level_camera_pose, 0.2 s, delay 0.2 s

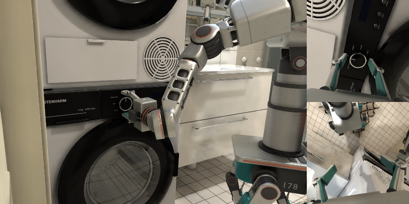R 227 -46 1094, 0 100 0, -24 0 -97, 144. L -97 222 897, -52 0 86, 4 100 3, 76. Camera 1014, 1 23 97, 100 -3 0
R557488524500600500476500403144 L476555474448500586504600503076

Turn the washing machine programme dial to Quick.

L476555474448500586505600503044
